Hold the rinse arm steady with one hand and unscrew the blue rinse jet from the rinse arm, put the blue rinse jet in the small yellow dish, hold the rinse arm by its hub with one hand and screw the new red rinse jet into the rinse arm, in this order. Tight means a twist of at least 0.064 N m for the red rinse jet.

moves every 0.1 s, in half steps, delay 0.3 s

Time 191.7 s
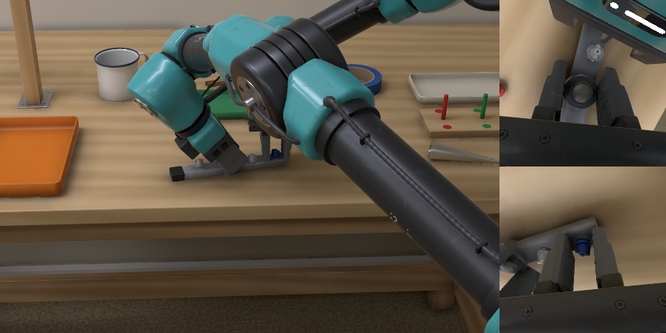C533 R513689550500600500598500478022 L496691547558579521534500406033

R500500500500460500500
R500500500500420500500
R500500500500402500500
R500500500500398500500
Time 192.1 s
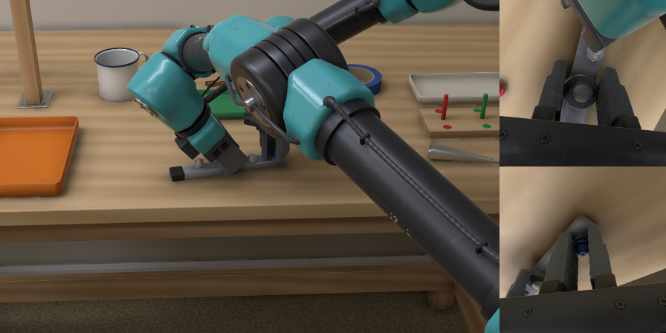C533 R513689550500600501594500466014 L496691547558579521534500406033

R500500500498398500500
R500500500498398500500
R500500500498398500500
R500500500498398500500
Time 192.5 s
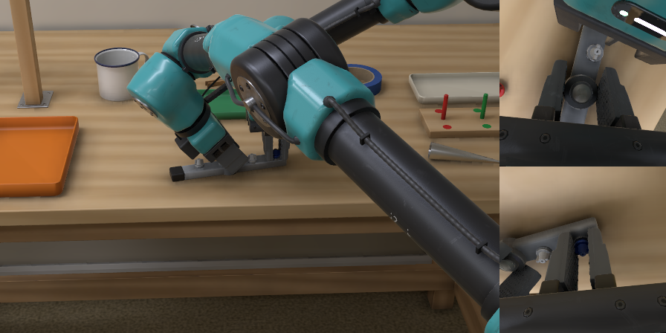C533 R513689550500600501595499530014 L496691547558579521534500406033

R500500500498398500500
R500500500498398500500
R500500500498396500500
R500500500498396500500
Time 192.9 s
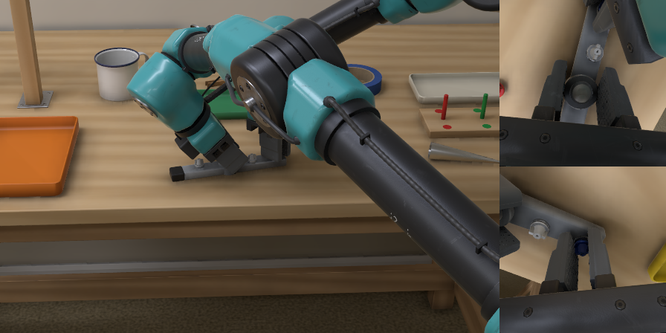C533 R513689550501600500548499588014 L496691547558579521534500406033

R500500500498398500500
R500500500498400500500
R500500500498398500500
R500500500498398500500
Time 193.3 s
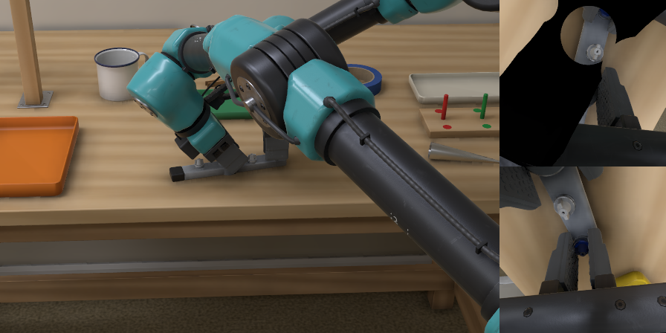C533 R513689550501600501473500596014 L496691547558579521534500406033

R500500500498396500500
R500500500498398500500
R500500500500396500500
R500500500500398500500
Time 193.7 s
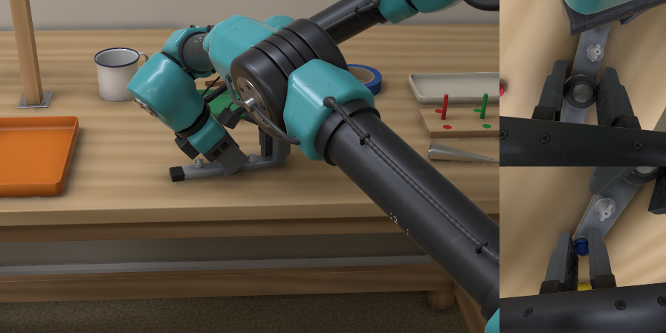C533 R513689550500600501414500551014 L496691547558579521534500406033

R500500500498396500500
R500500500498398500500
R500500500500398500500
R500500500500404500500
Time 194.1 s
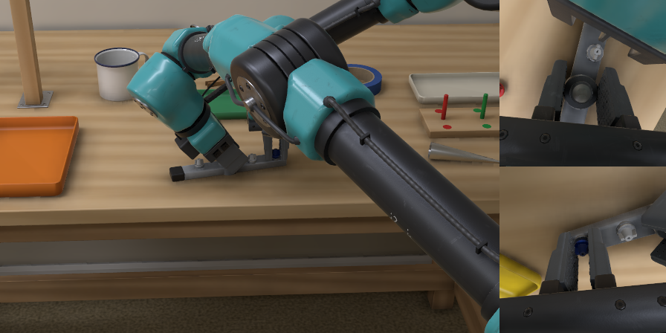C533 R513689550500600501403500477014 L496691547558579521534500406033

R500500500498438500500
R500500500498478500510
R500500500500498500508
hold
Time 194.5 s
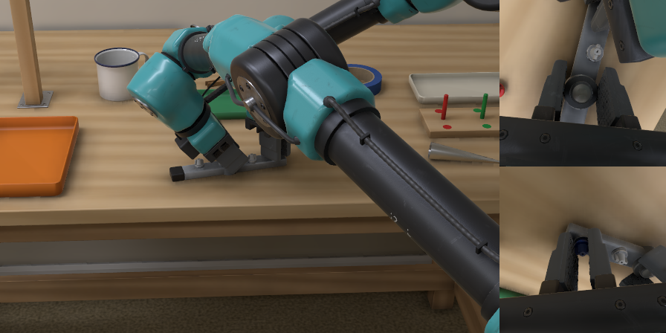C533 R513689550501600501444501417014 L496691547558579521534500406033

hold
hold
hold
R500500500500542500500
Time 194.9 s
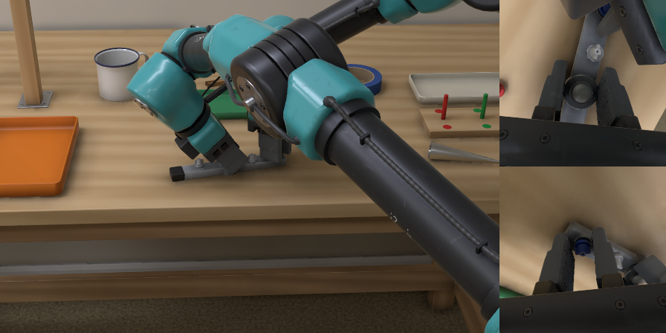C533 R513689550501600501444501417022 L496691547558578521534500406033

R500500500500586500500
R500500500500602500500
R500500500502602500500
R500500500502602500500
R500500498500602500500
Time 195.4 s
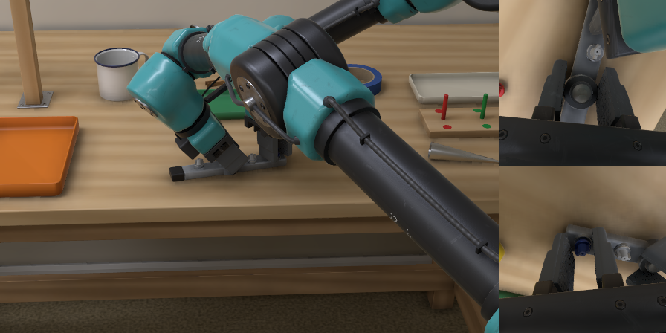C533 R513689550500600500411500454022 L496691547558578521534500406033

R500500500500602500500
R500500500502602500500
R500500500502602500500
R500500500500602500500
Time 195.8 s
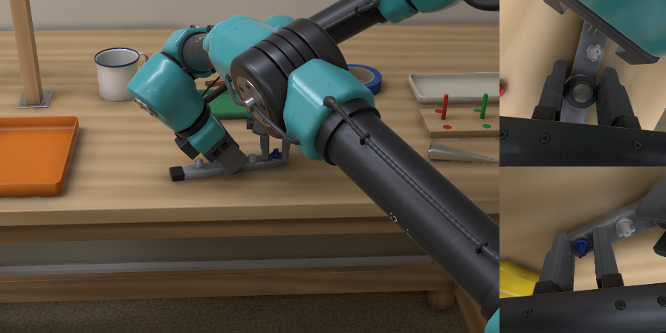C533 R513689550500600500404500528022 L496691547558579521534500406033

R500500500500604500500
R500500500500604500500
R500500500500602500500
R500500500502602500500
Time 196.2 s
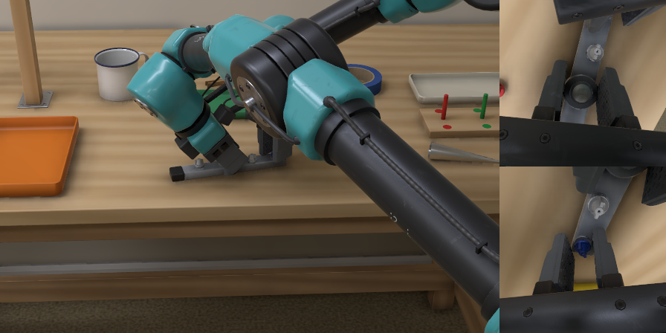C533 R513689550500600500460500591022 L496691547558579521534500406033

R500500500502602500500
R500500500500600500500
R500500500500602500500
R500502500500604500500
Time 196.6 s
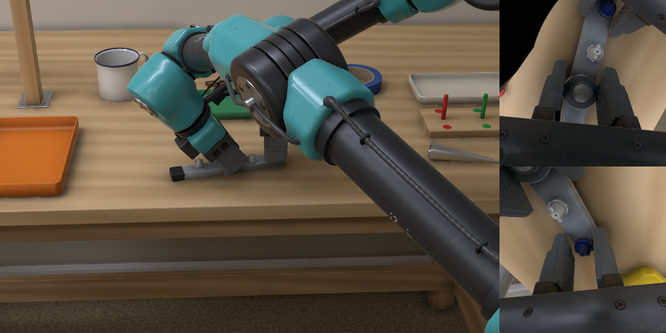C533 R513689550500600501525499597022 L496691547558579521534500406033

R500502500500602500500
R500500500500602500500
R500500500502602500500
R500500500502602500500
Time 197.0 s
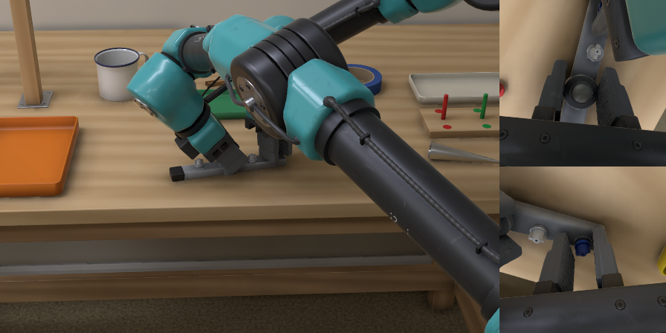C533 R513689550500600500590500544022 L496691547558579521534500406033

R500500500500602500500
R500500500500596500478
R500500500500560500500
R500500500500512500500
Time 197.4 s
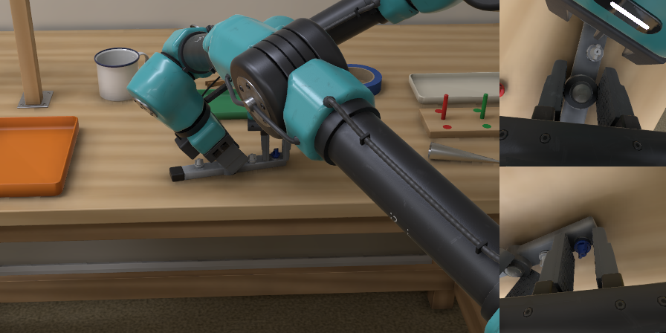C533 R513689550500600500595500470022 L496691547558579521534500406033

R500500500500460500500
R500500500500420500500
R500500500498402500500
R500500500498398500500
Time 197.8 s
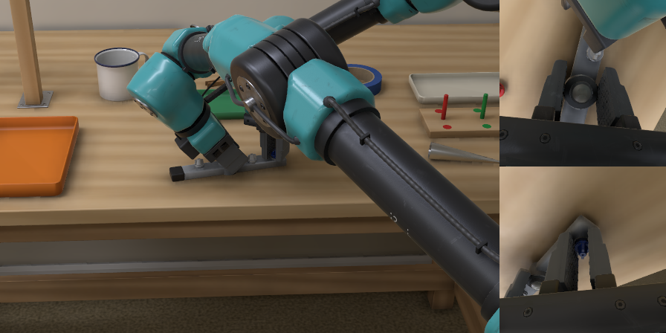C533 R513689550500600501594500466014 L496691547558579521534500406033

R500500500500400500500
R500500500500398500500
R500500500498396500500
R500500500498398500500
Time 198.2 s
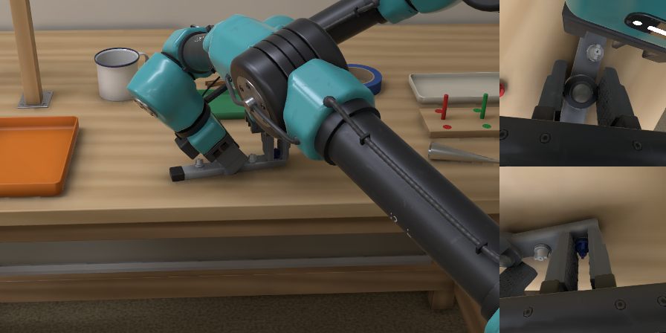C533 R513689550501600501592499538014 L496691547558579521534500406033

R500500500498398500500
R500500500498398500500
R500500500498398500500
R500500500498398500500
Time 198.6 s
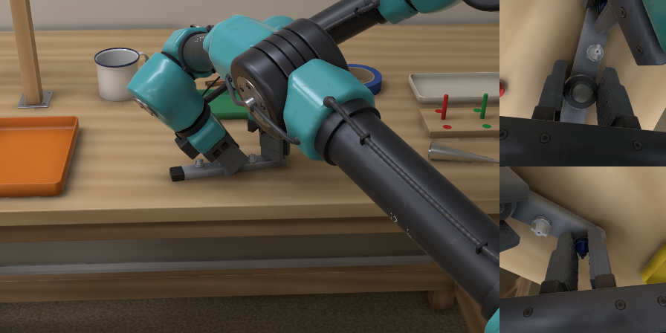C533 R513689550501600501530499595014 L496691547558579521534500406033

R500500500498398500500
R500500500498398500500
R500500500498398500500
R500500500498396500500
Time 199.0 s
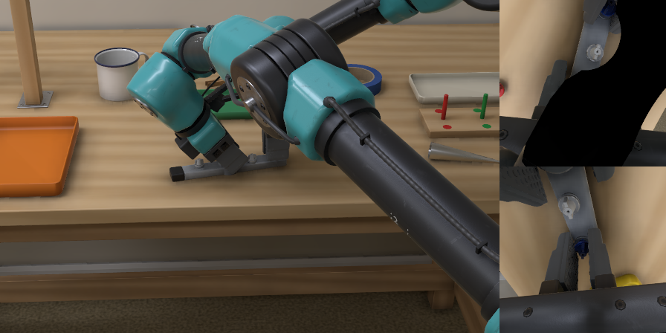C533 R513689550500600501464499593014 L496691547558579521534500406033

R502500500498396500500
R502500500500398500500
R500500500500398500500
R500500500500400498500
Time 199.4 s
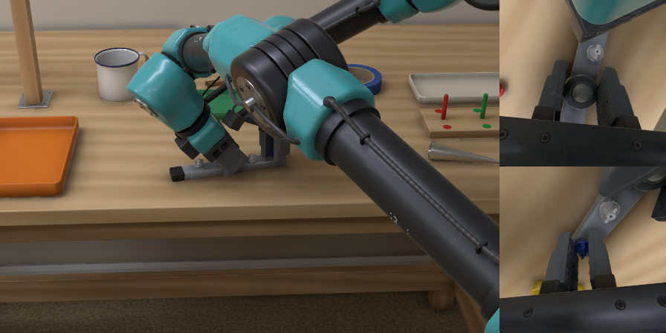C533 R513689550500600500409500543014 L496691547558579521534500406033

R500500500500398500500
R500500500498396500500
R500500500498396500500
R500500500500404500500
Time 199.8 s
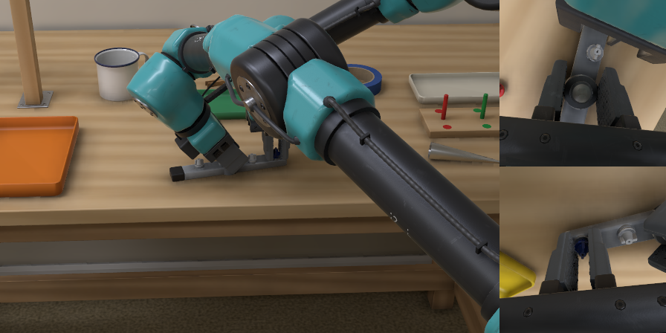C533 R513689550500600501405500468014 L496691547558579521534500406033

R500500500500440500500
R500500500500478500510
R500500500500496500508
hold
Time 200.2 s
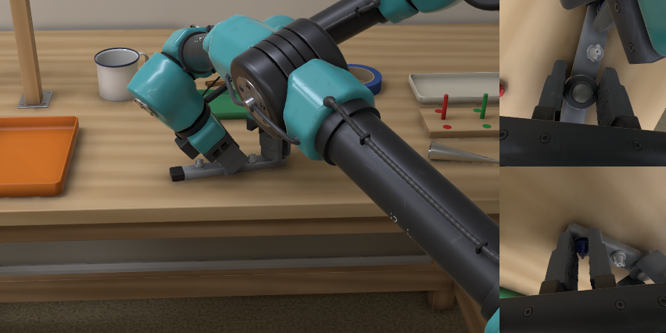C533 R513689550500600501443501418014 L496691547558578521534500406033

hold
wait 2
R500500500500544500500
R500500500500588500500
R500500500500604500500
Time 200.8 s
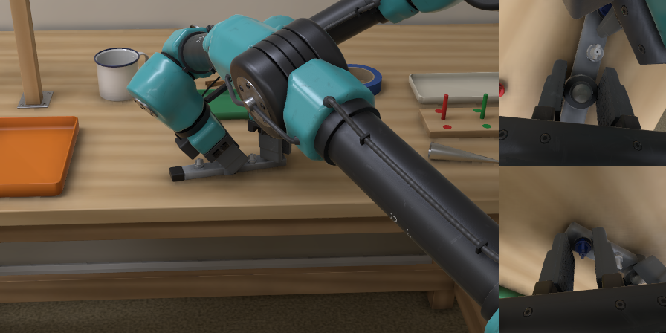C533 R513689550500600501445501417022 L496691547558578521534500406033

R500500500500604500500
R500500500500604500500
R500500500502606500500
R500500500502604500500
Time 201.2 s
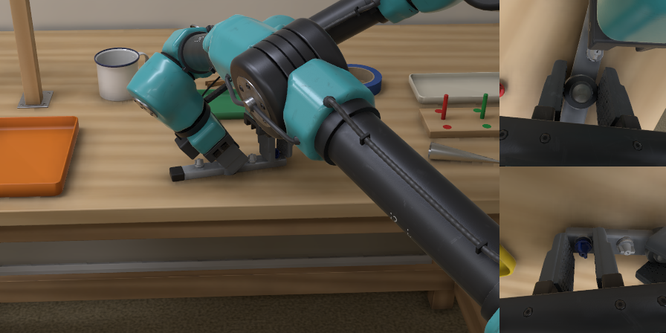C533 R513689550500600500402500483022 L496691547558578521534500406033

R500500498500604500500
R500500500500604500500
R500500500500606500500
R500500500500604500500
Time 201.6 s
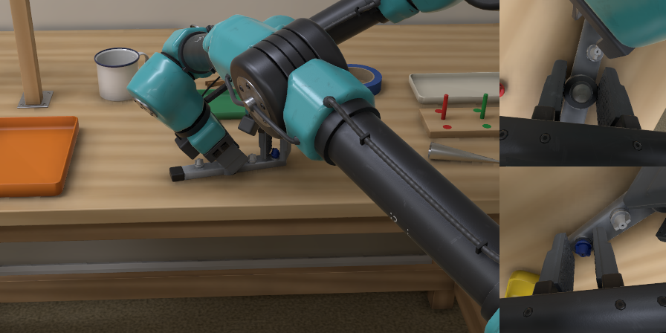C533 R513689550500600500413500549022 L496691547558578521534500406033

R500500500500604498500
R500500500501606498500
R500500500502606500500
R500500500500604500500
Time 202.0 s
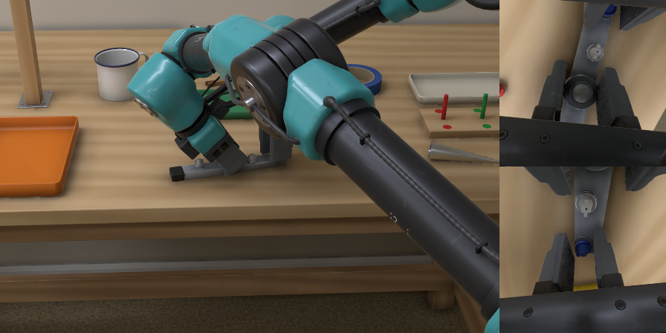C533 R513689550500600500474500596022 L496691547558578521534500406033

R500500500500604500500
R500500500502604500500
R500500500502604500500
R500500500500606500500
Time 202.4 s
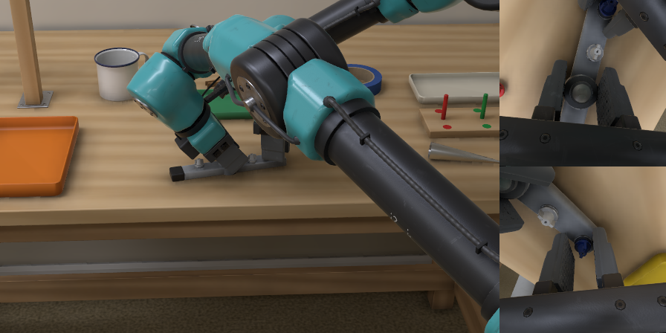C533 R513689550500600500558499582022 L496691547558578521534500406033

R500500500500604500500
R500500500500604500500
R500500500502604500500
R500500500502600500500
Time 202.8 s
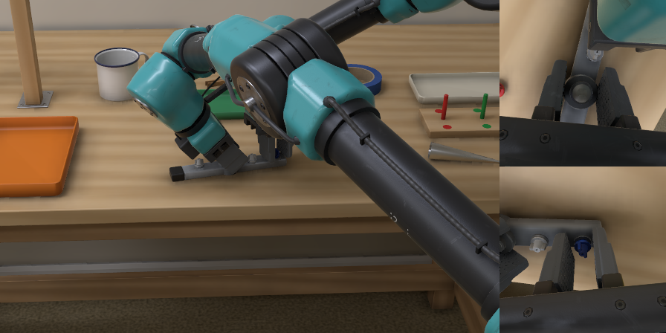C533 R513689550500600500597500526022 L496691547558578521534500406033

R500500500500566500500
hold
R500500500500504500500
R500500500500500500478
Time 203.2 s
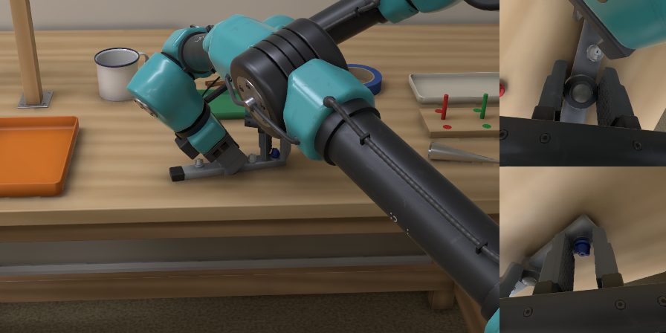C533 R513689550500600500592500460022 L496691547558578521534500406033

hold
hold
hold
R500500500500494500500
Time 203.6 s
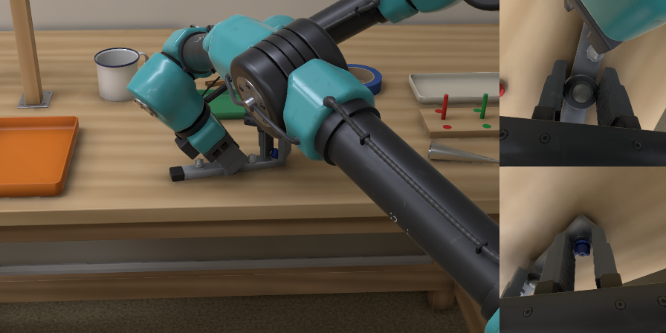C533 R513689550500600500591500459015 L496691547558578521534500406033

R500500500500460500500
R500500500500420500500
R500500500500400500500
R500500500498396500500
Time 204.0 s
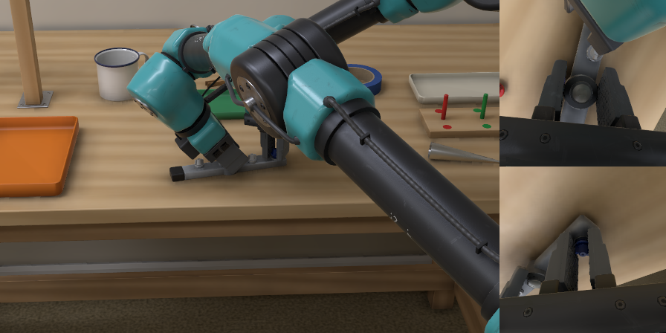C533 R513689550500600500595500470014 L496691547558578521534500406033

R500500500498394500500
R500500500498394500500
R500500500498394500500
R500500500498394500500
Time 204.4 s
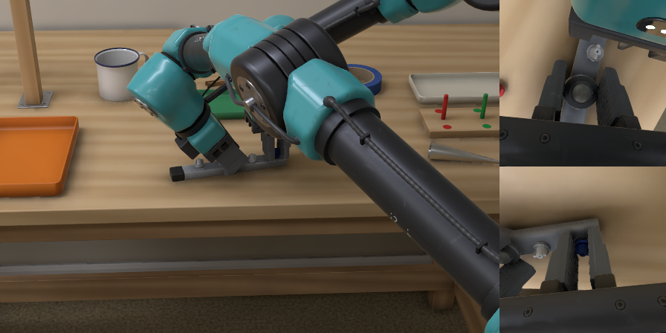C533 R513689550501600501585499553014 L496691547558579521534500406033

R500500500499396502500
R500500500499396502500
R500500500498396500500
R500500500498394500500
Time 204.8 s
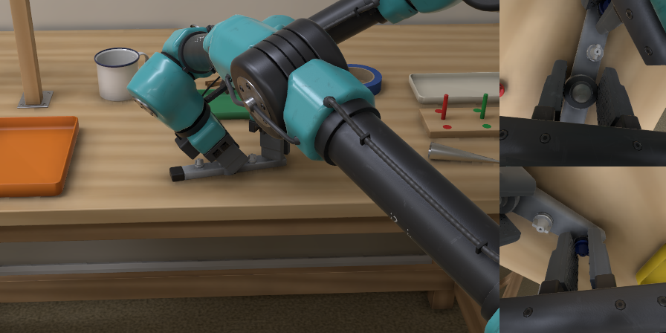C533 R513689550500600501531499595014 L496691547558579521534500406033

R500500500498396500500
R500500500500394500500
R500500500500396500500
R500500500498394500500
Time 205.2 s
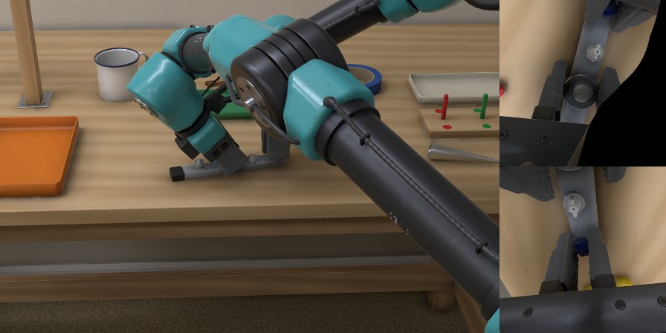C533 R513689550500600501455500589014 L496691547558579521534500406033

R500500500498394499500
R500500500500396500500
R500500500500396500500
R500500500500394500500
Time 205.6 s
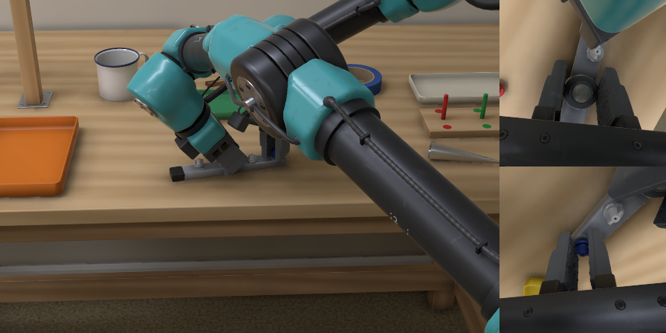C533 R513689550500600500405500531014 L496691547558578521534500406033

R500500500500394500500
R500500500498394500500
R500500500498398500500
R500500500500430500500
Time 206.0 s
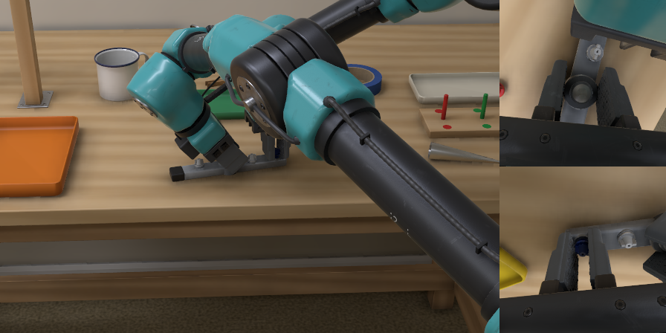C533 R513689550500600501416501446014 L496691547558578521534500406033

R500498500500472500500
R500496500
R500494500
R500494500
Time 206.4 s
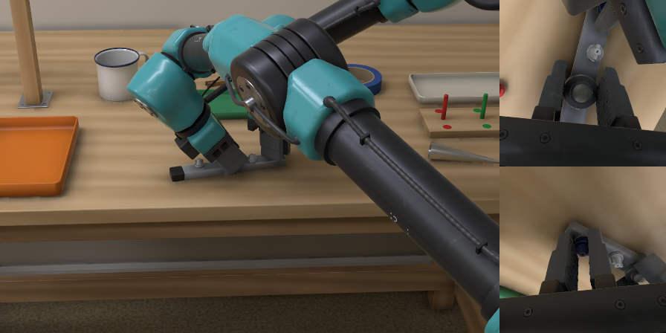C533 R513688550500600501445501417014 L496691547558578521534500406033

R500492500
hold
hold
hold
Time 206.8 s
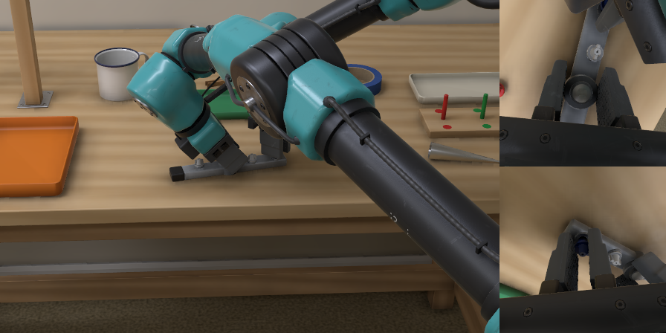C533 R513687550500600500444500417014 L496691547558578521534500406033

L500500500500500500524
hold
hold
hold
hold
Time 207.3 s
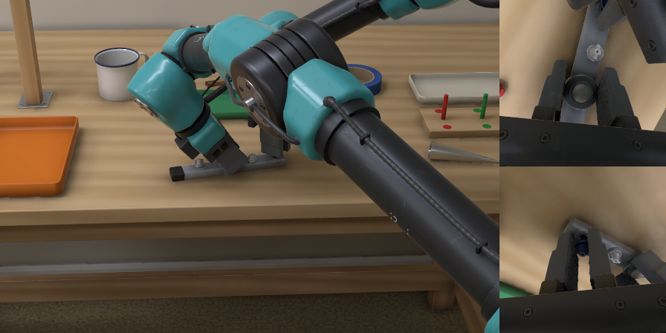C533 R513687550500600500444500417014 L496691547558578521534500406040

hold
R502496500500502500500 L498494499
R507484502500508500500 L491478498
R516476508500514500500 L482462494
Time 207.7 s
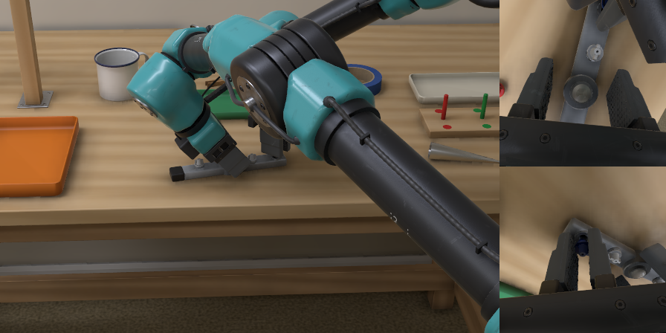C533 R513687550500600500444500417014 L496691547558578521534500406057

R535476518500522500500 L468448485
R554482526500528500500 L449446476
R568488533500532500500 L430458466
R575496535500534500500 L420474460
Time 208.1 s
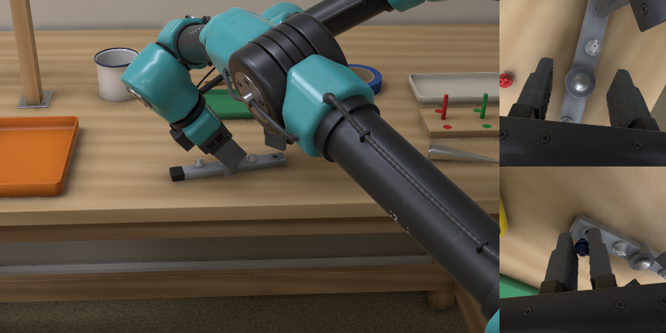C533 R518682552500600501434500425015 L490682545558579521534500406057

R578498539500534498500 L420480460
R573498538500532498500 L432484465
R563502532500530500500 L453490475
R549508523500524500500 L472494486
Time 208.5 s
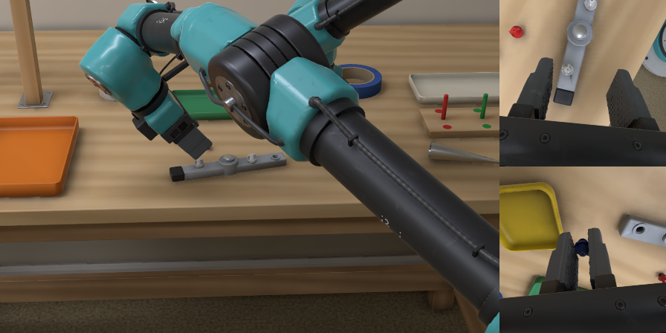C533 R534681560500600500417500444014 L474676537558578521534500406057

R530516513 L488498495
R514520505502504500500
R502512501
R500504500500500500500
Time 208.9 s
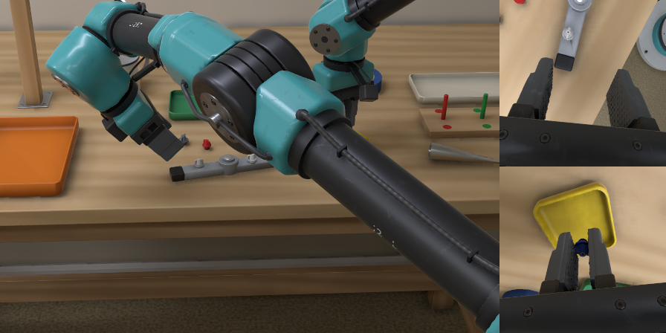C533 R543684564500600500410500456014 L468675534558578521534500406057

hold
hold
R498510499
R498522499
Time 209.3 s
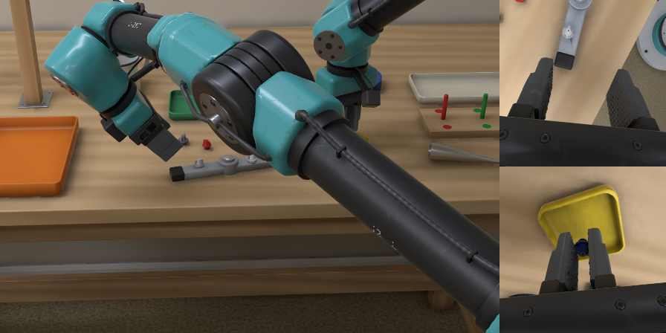C533 R543685564500600500410500456014 L469675534558578521534500406057

R498526499
R500522498
R500518498
R500514500
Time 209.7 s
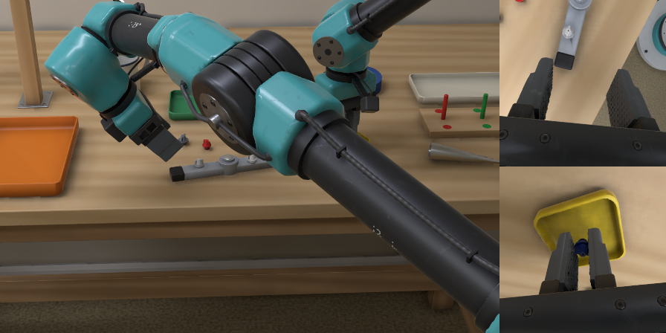C533 R543688564500600500410500456014 L469675534558578521534500406057

R500508500
R500504502500498500514
hold
R500500500
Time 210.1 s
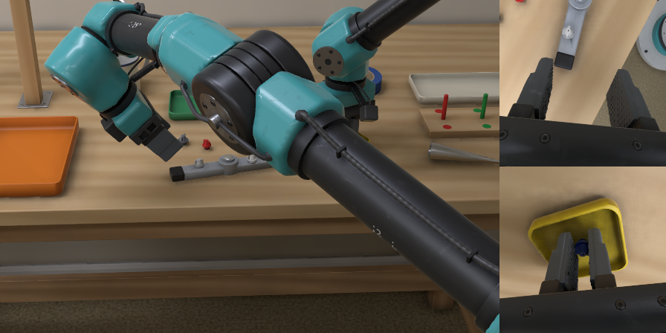C533 R543691564500600500410500456014 L469675534558578521534500406057

hold
hold
hold
R500482500500498502500
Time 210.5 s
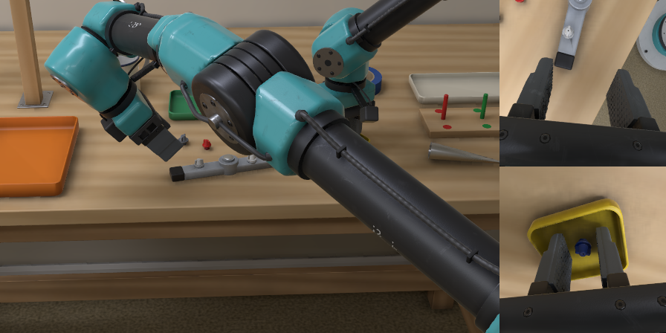C533 R543691564500600500411500455028 L469675534558578521534500406057

R494466501502496501504
R471460501507494502500
R445468501509490504500
R422478501510488506500
R407492500510490506500
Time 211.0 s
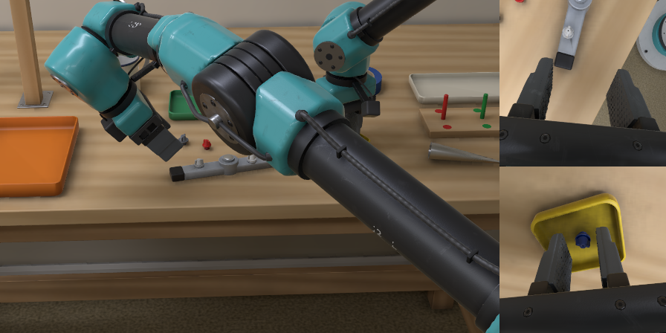C533 R542687564499600502412500453032 L469675534558578521534500406057

R401498498510490506500
R401500498508488508500
R401500500508488508500
R403498499510490506500
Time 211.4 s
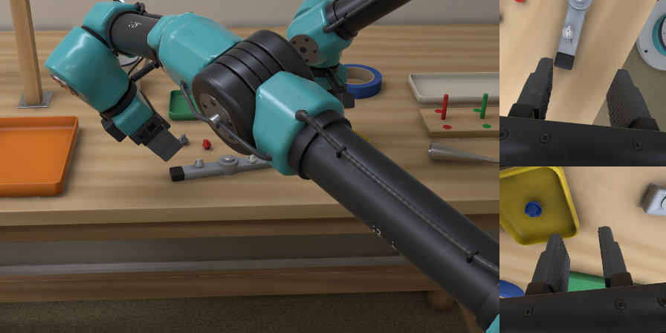C533 R522683564494599510416501446032 L469675534558578521534500406057

R403498499510490506500
R401498500510488508500
R412502501508488508500
R424506500506490507500
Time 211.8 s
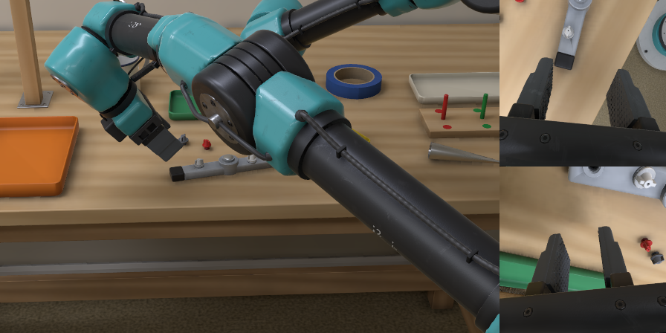C533 R503682564489598515420500440032 L469675534558578521534500406057

R451514502505496505500
R474520502
R491512504
hold
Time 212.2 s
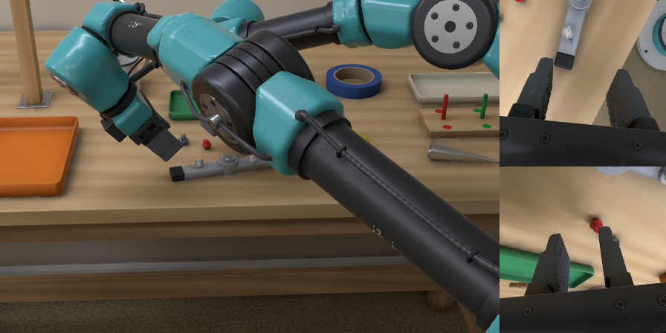C533 R484684564483597519425500434032 L469675534558578521534500406057

hold
hold
R499514502
R497526503500498500494
